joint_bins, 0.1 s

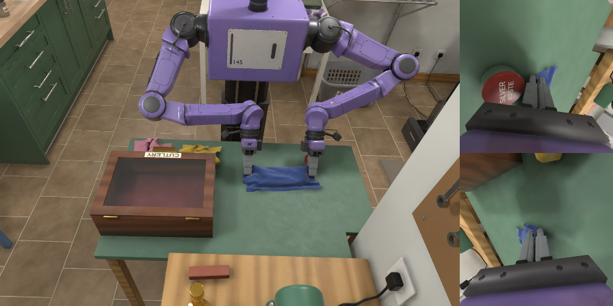R joints 50 26 87 119 -129 -113 41, 396 -14 22, 58 0 -82, -82 0 -58, 6. L joints 56 72 80 137 -146 -76 19, 396 224 23, 58 0 -82, 82 0 58, 6. Torso joints 834. Base. Camera 1150 -117 931, -68 3 -73, 0 100 4

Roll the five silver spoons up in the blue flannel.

129 128 129 127 130 129 127 12 128 128 128 128 128 128 128 16 128 128 128 128
